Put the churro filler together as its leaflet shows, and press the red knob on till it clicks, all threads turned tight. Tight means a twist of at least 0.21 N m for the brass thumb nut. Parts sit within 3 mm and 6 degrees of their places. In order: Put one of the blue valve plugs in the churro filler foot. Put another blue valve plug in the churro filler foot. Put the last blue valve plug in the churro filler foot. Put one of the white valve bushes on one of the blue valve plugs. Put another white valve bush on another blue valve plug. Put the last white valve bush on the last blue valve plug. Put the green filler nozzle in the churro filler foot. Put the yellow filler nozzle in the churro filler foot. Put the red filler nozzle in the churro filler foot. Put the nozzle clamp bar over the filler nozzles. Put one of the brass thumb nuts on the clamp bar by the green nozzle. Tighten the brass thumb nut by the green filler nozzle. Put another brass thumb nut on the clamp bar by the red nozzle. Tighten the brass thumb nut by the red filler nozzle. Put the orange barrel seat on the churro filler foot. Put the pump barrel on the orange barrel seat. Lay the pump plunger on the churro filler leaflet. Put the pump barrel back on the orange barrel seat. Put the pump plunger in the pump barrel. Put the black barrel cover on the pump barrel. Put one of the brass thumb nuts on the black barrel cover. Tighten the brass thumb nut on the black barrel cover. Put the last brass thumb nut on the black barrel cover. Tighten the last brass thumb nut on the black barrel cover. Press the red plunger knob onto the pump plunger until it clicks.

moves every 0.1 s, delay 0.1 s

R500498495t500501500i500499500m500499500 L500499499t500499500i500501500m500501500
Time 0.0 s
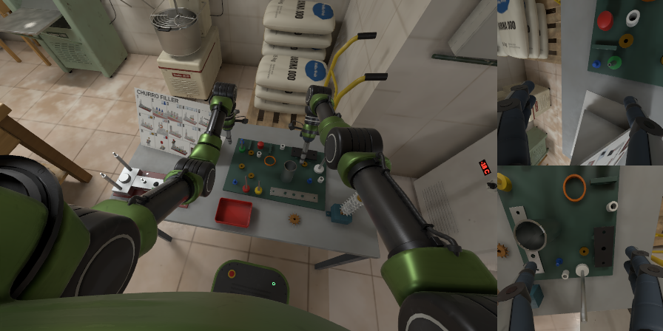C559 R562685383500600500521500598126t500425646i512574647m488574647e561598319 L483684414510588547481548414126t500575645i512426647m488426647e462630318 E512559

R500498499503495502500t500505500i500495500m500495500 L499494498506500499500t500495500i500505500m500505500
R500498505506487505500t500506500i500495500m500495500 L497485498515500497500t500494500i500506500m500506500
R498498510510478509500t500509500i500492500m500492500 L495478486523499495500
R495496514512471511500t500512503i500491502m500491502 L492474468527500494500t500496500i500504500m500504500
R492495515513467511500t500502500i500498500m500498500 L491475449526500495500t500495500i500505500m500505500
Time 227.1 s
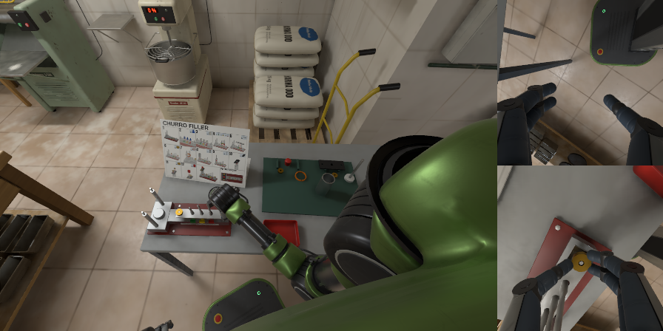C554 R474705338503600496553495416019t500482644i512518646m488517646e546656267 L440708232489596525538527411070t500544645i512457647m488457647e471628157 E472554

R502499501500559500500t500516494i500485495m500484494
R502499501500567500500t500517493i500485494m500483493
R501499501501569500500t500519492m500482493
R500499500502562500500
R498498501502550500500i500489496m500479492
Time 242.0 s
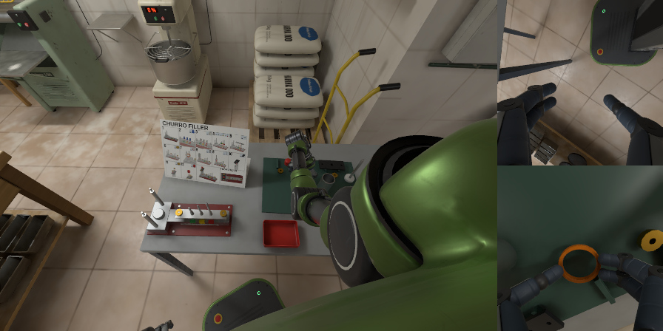C554 R566719392501600504416498554045t500469629i512532631m488531631e546644315 L440708231489596525538527411070t500544645i512457647m488457647e471628156 E472554

R437470478528525507500
R433468477528527512500
R432468477526528518500
R432469477523528522500
R431471477518528527500
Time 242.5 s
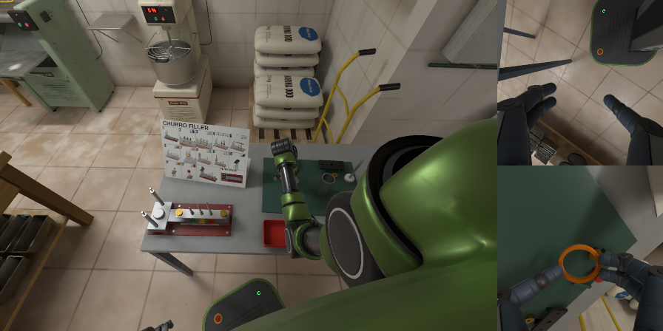C554 R543707387499592539438469572045t500469629i512532631m488531631e541653292 L440708232489596525538527411070t500544645i512457647m488457647e471628156 E472554

R430473477513528531500
R428474477506528533500
R426476476500527534500
R424478476492526534500
R422481476486526532500
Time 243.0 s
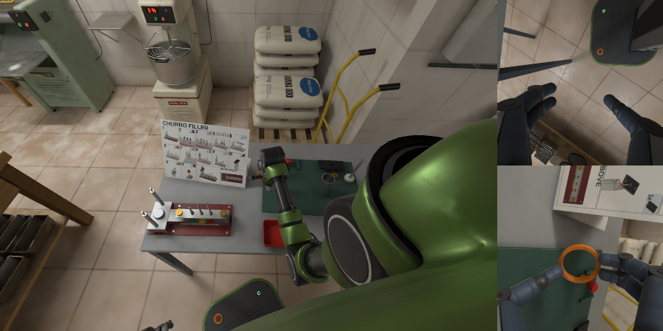C554 R515697379485581557486441579045t500469629i512532631m488531631e541656278 L440708232489596525538527411070t500544645i512457647m488457647e471628156 E472554

R420484475480526528500
R419486475475526524500
R417490474471526518500
R417493474469526513500
R416496473469526507500
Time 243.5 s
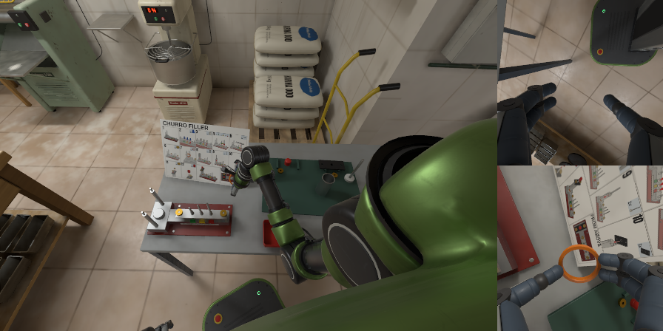C554 R485690369475586545535465587045t500469629i512532631m488531631e538655282 L440708232489596525538527411070t500544645i512457647m488457647e471628156 E472554

R416499472470526502500
R415503471473526497500
R416506471475525494500
R416510470478524491500
R417513469482522489500
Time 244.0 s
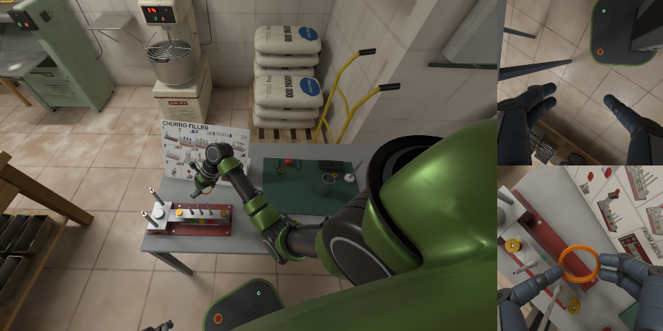C554 R453691358484597518565497576045t500469629i512532631m488531631e525651294 L440708232489596525538527411070t500544645i512457647m488457647e471628156 E472554

R418516469486520488500
R421518469489518488500
R427519471493515491500
R434518473496513494500
R445517477500510499500
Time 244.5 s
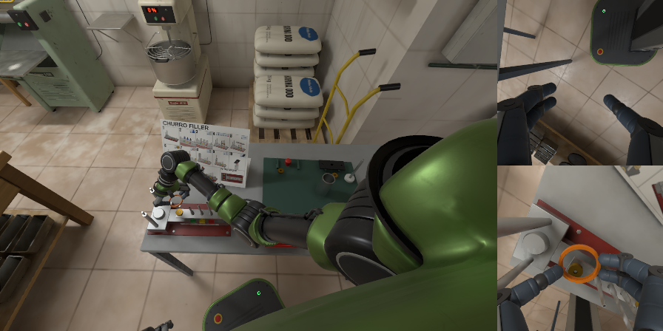C554 R422697346502600500583499556045t500469629i512532631m488531631e503640302 L440708232489596525538527411070t500544645i512457647m488457647e472628156 E472554

R455516481502508503500
R470516487503505505500
R482515492502503505500t500518491
R492511496502502504500
hold
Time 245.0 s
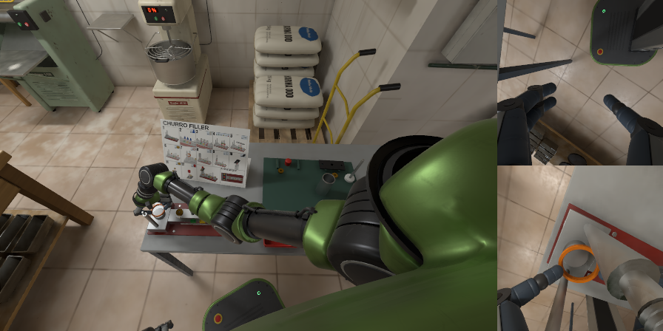C554 R405704340501600500588499548045t500469629i512532631m488531631e492633302 L440708232489596525538527411070t500544645i512457647m488457647e472628156 E472554

hold
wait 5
R502499500
hold
hold
hold
